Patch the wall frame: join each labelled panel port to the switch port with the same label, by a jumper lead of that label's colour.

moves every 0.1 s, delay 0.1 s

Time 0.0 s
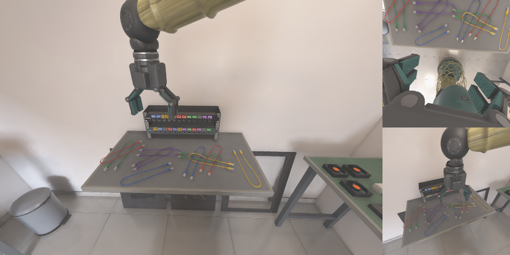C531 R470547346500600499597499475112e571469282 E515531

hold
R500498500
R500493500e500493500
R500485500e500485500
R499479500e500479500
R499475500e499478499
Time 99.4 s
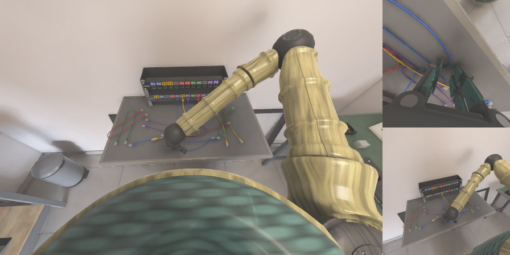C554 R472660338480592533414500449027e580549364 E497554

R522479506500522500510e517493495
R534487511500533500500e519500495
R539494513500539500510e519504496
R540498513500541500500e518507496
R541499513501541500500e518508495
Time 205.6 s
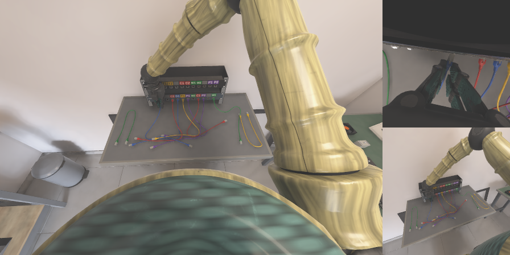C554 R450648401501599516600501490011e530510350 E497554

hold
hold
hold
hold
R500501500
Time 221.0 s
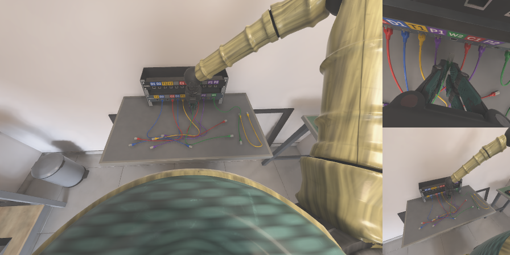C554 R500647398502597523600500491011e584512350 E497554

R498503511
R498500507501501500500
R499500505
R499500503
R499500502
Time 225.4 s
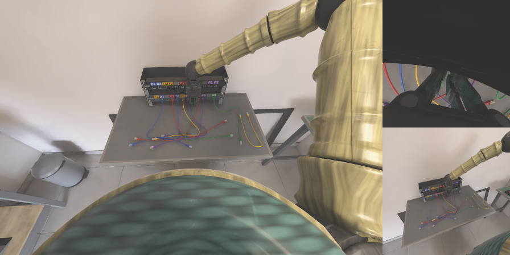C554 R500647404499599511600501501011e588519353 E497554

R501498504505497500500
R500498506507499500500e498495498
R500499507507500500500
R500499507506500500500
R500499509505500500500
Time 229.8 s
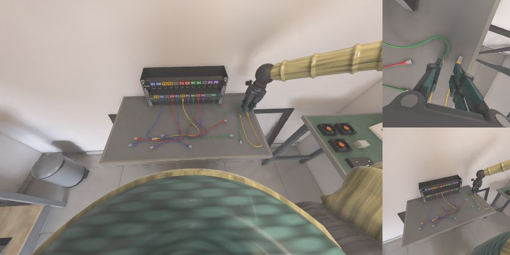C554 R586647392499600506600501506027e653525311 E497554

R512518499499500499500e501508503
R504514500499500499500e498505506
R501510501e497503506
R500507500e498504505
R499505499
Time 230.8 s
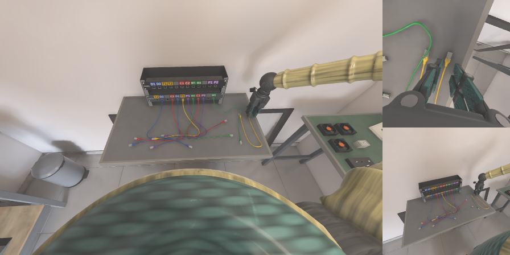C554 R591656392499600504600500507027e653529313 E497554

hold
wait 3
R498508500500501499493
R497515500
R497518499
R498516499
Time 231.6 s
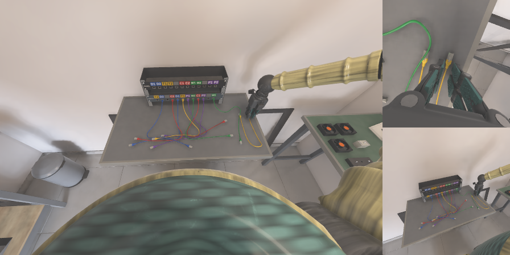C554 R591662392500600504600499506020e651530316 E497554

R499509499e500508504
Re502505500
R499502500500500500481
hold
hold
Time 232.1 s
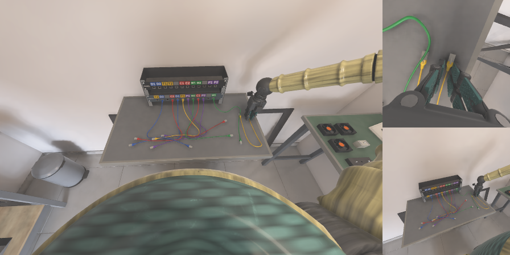C554 R590664392500600503600500506011e651531317 E497554

hold
hold
hold
R500489500500501500500
R499475500
R496457500e505483483
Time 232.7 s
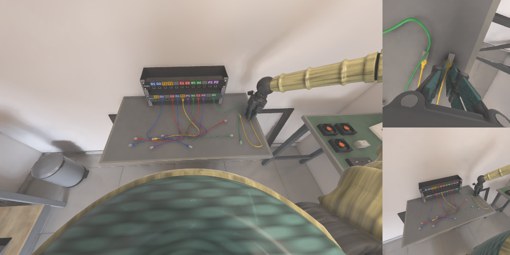C554 R590660392500600504600500505011e651531316 E497554

R493445500501501500500e506480479
R490436500e504476478
R487433500e501475480
R486432501500500500500e499475482
R487432502501501500500e497475483
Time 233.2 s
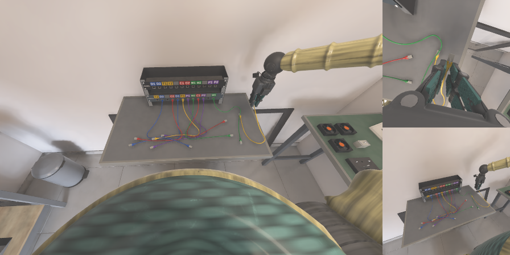C554 R586629392500600505600500504011e654519306 E497554

R487431501e496476484
R487432500e494477485
R487432501500501500500e492476487
R487432501501501500500e491476488
R486431501e490476489
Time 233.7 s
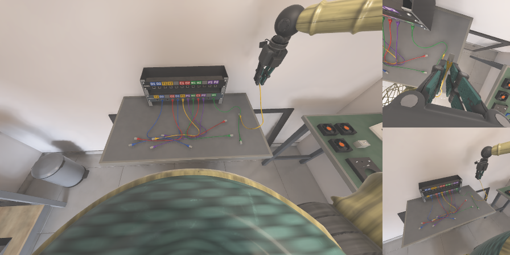C554 R579593393500600507600500502011e652507297 E497554

R486432501501501500500e488477490
R487433501e486477491
R487433501e485476492
R487433501501501500500e484476493
R487433501e482477494
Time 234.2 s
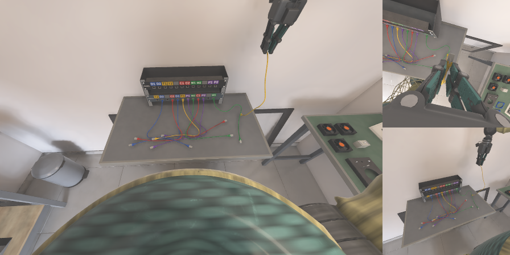C554 R572553393500600509600500501011e643492290 E497554

R487433500e480477495
R487433500501501500500e478477496
R486433501e477477497
R484434501e474477500
R475438501501501499500e469476503
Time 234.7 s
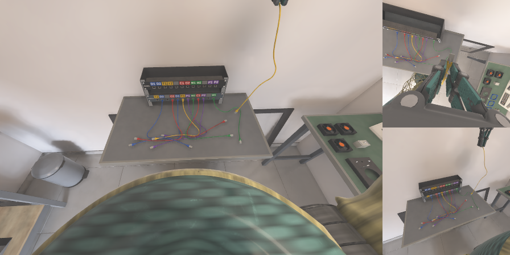C554 R566520393499599511600501500011e634482288 E497554

R464445501
R449461501501501500500
R438477501502501500500e459480511
R433494500502501500500e461484513
R433506500e462487514
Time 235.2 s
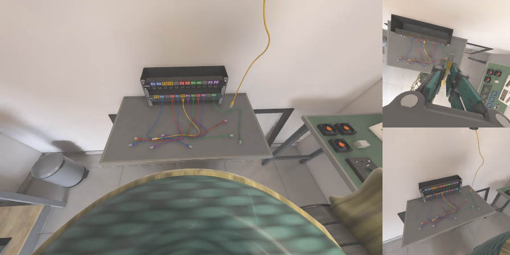C554 R538499393501599513600500498011e610467293 E497554

R433512500501501501500e462489514
R433514500e460490515
R432514500501501500500e458492515
R432514500e456493515
R432515500501501501500e455495514
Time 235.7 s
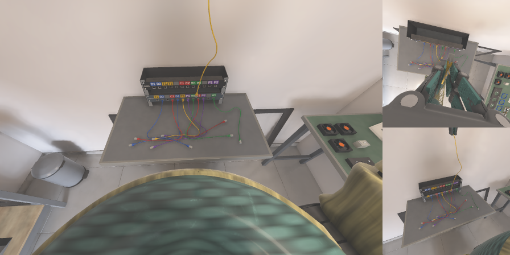C554 R502506393501599514600499496011e587462300 E497554

R432514500502501501500e453497514
R433515500e452499514
R434517500e451501514
R437525500501501501500e453503513
R442534500502501501500e458506513
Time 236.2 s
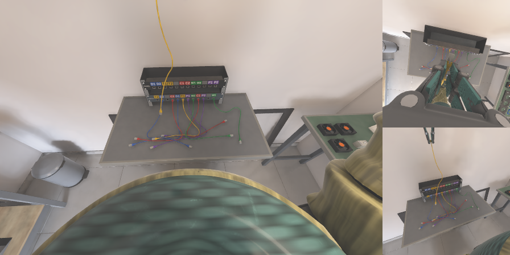C554 R469513392501599516600500495011e566461306 E497554

R452545499502501501500e466508513
R463555499e474509513
R477563499501501501500e483509513
R487567499e490509512
R494569499501501500500e492510513
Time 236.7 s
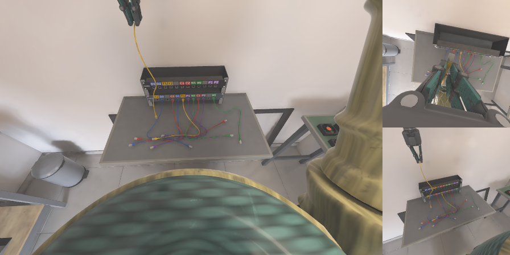C554 R448545391501598518600500493011e547466314 E497554

R497569499502501500500e491511514
R497568498e489511514
R496568498e485513514
R496568498501501500500e482515515
R496568498e480517516
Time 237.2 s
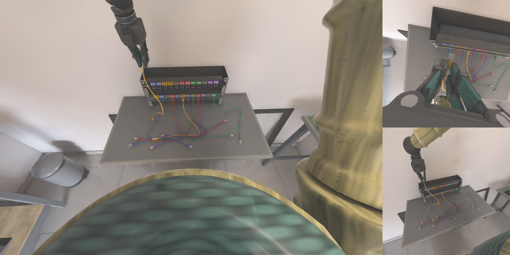C554 R446578390502598520600500492011e541471320 E497554

R497568498501501500500e476517515
R496567498e473519515
R496568498501500500500e471522515
R496567498502501500500e469524514
R497568498
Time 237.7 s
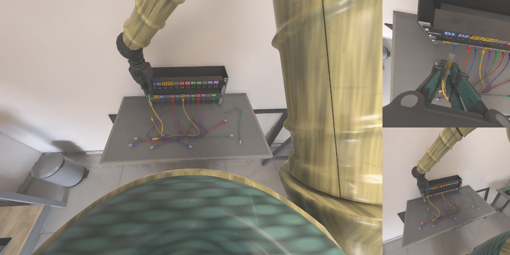C554 R444619389502598521599500490011e524485330 E497554

R496565499
R497556506501501500500e471529513
R498544514502501500500e478527513
R499529517e487522512
R499516517e494516509
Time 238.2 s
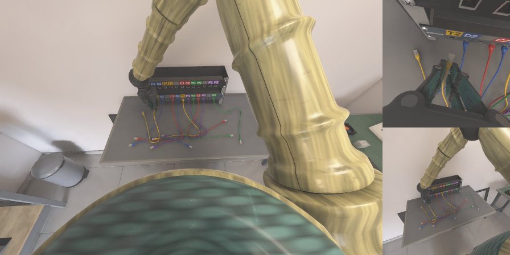C554 R443645392503597523599500489011e511498336 E497554

R499507514501501500500e499511507
R500503512
R501501508
R500500506
R500499504
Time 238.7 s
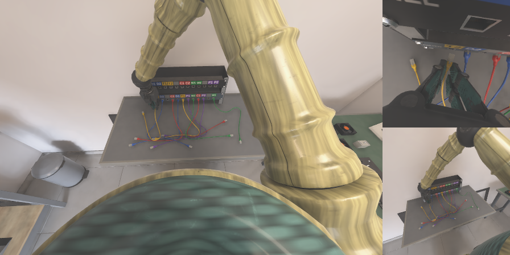C554 R442648398503597524599500488011e510504340 E497554

R500500502
hold
hold
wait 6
R501500501501500501500
R500500503
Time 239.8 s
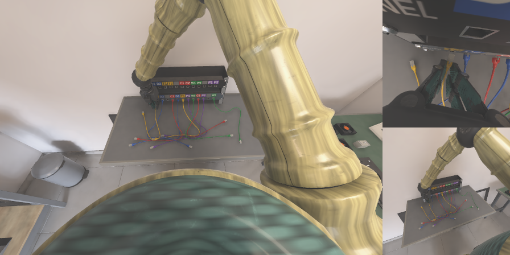C554 R442648399503597524599500488011e510504340 E497554

R500499503
R500499503
R500500503
R500500500
hold
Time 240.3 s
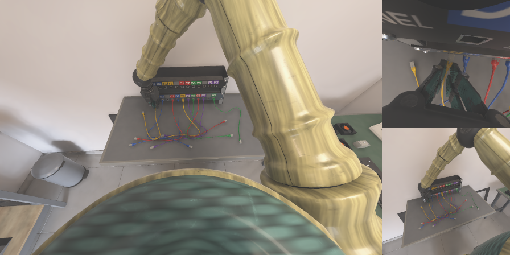C554 R442648400502597524599501488011e510504340 E497554

hold
hold
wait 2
R498500499
R497501499500499499500
R497502500
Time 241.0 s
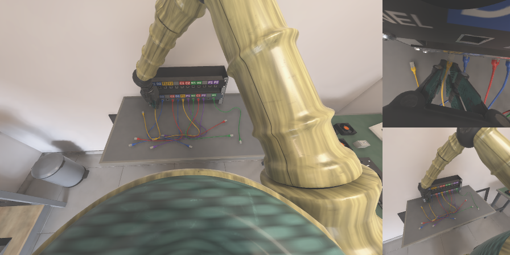C554 R442648400502597525599501488011e510504340 E497554

R498502500500500500500
R499501500
R499501501499499500500
R501499502496496500500
R502498503493493501500
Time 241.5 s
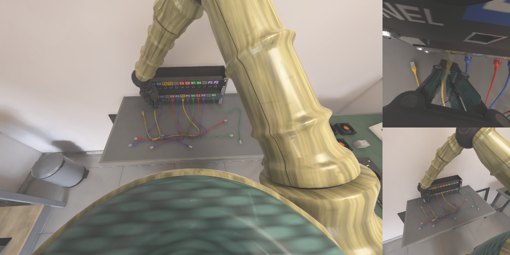C554 R442649400503597524599500489011e511506342 E497554

R504497504492490501500
R505496504492489501500
R503497502495493501500
R501498501
hold
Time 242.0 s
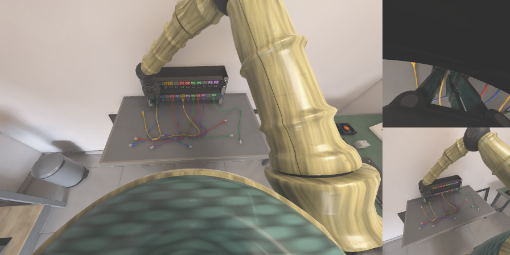C554 R443647401499599512600501503011e523511349 E497554

hold
R500498502502498500500
R501498504505497500500
R500498506507498500500
R500499506507499500500
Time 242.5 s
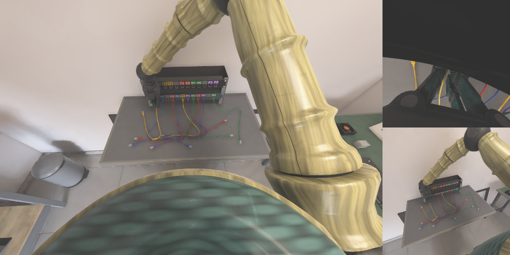C554 R443648402498599515600501506011e522509348 E497554

R499499508506500500500
R500499509505500501500
R500499510e498499499
R500499510502500500500e500502501
R500499508e499501500
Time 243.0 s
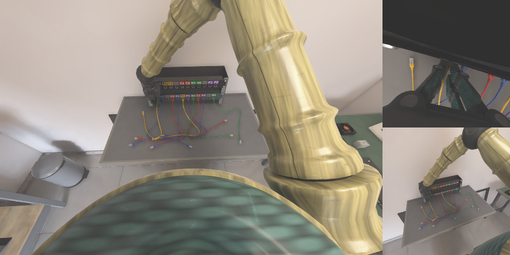C554 R443648404498598521600501506011e519508346 E497554

Re498499499
R500499502
R500499498
hold
hold
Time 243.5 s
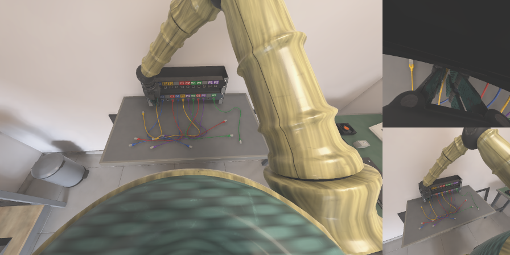C554 R443648403498598522600501506011e519507345 E497554

R501499498501500500510
R501499498501500500508
hold
hold
R500498499
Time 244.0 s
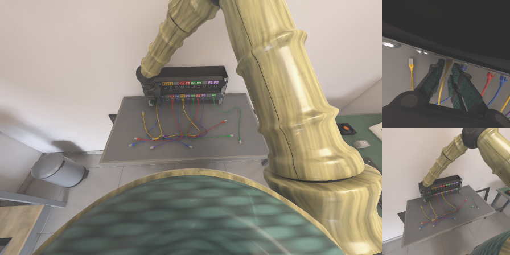C554 R444647403498597523600501506020e518506345 E497554

R500490495
R498481488499500500507
R491480477497497500500e507488494
R480488469494494499500e505498500
R463500479490488498500e500524515
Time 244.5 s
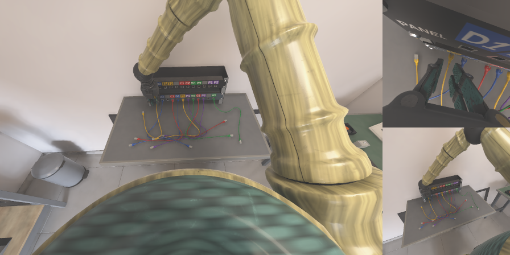C554 R441641396498598520600501509027e520502343 E497554

R450511493487484497500e492549527
R456523501488486497500e486556526
R470529501491490498500
R485526499495494500500
R495520499
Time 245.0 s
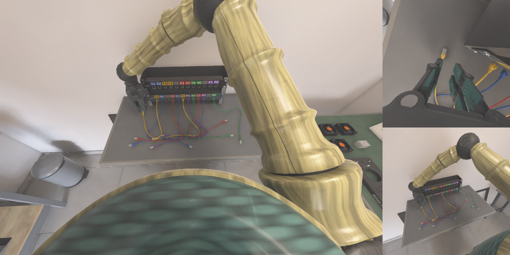C554 R422648392500600502596499530027e515522351 E497554

R499515500500499500500
R499511500
R499507500
R500504500
R501502500
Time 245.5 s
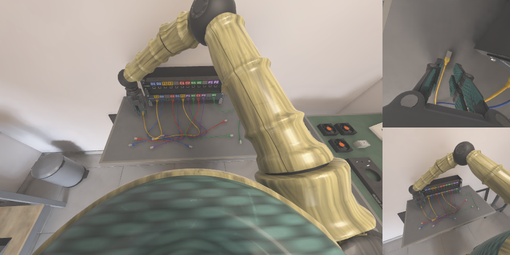C554 R421656392500600500595500532027e512528353 E497554

R501502500
hold
hold
hold
R499508499500500500493
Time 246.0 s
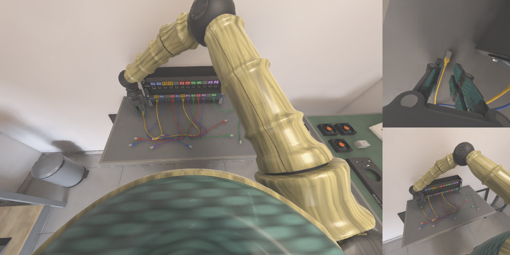C554 R421657392500600500595500532027e512529353 E497554

R498516498
R497519498e496514504
R498515499
R499509499
R500503499
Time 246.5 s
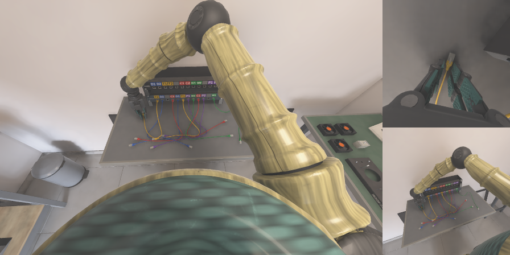C554 R420664391500600500595500532019e510534355 E497554

hold
R500502500500500500490
R500502500500500500490
R500501499500500500490
R499501499500500500488
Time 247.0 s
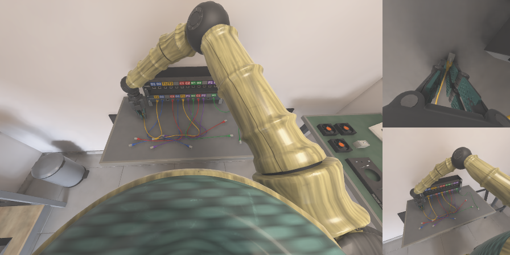C554 R420664391500600500595500532012e510534355 E497554

hold
hold
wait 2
R500489500500501500500
R501474500
R507457499501502501500e514468493
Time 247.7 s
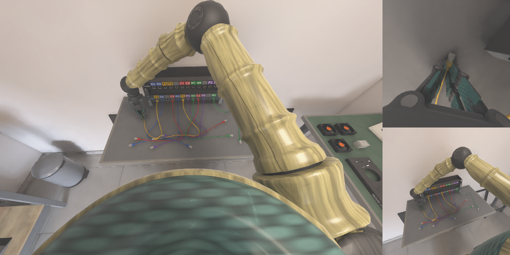C554 R420663391500600500595500531011e510533354 E497554

R516449498502505501500e522458490
R533449498504509501500e531449486
R547456496505512501500e536445482
R556462496506513501500e538445478
R559463496506513501500e536446474
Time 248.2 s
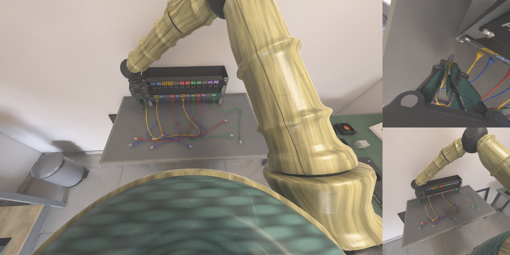C554 R433639391498600507598500519011e523509348 E497554

R559465496506514500500e533449470
R557467497506514499500e528454469
R548478504505512499500
R536490512504510499500
R519504517502507499500
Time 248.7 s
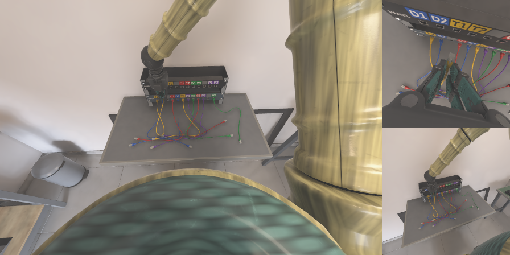C554 R464622391500598519600501494011e540483333 E497554

R506510518
R500509515501501499500
R499504511
R499501507
R500500505
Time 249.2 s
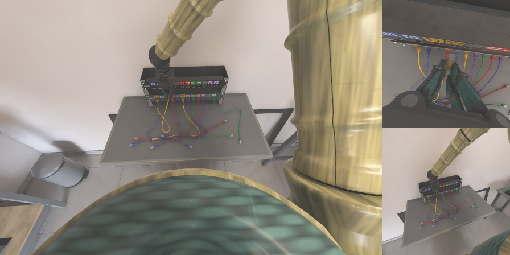C554 R467625398502598521599500489011e538486334 E497554

R500500504
R500500503
hold
hold
hold
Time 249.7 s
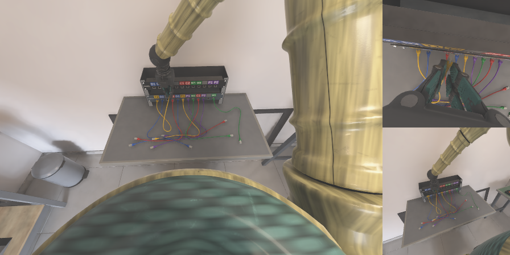C554 R467625400502598521599500489011e538487336 E497554

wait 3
R500499502
R500500503e503503503
R499500503e503503503
R499500503
R500499503
